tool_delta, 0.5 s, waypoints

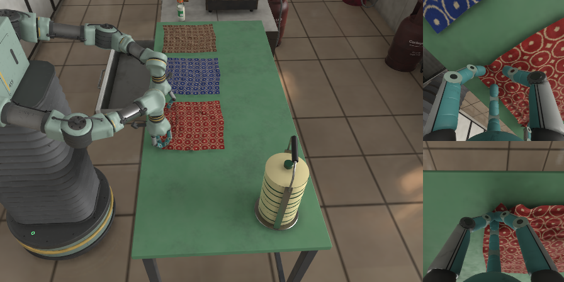R -196 1031 915, 1 100 0, 45 0 89, 0, tips 0 -5 147, 6 4 147, -5 5 147. L -215 1032 1151, 0 100 0, 100 0 5, 36, tips 0 27 146, 23 -12 146, -23 -12 146. Base. Camera 1847, 1 74 67, 100 -1 0

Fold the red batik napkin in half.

R517482502501501500500t500508495i490494494m511492493 L501481503501500500503t500500500i502497501m499497501 B500500500
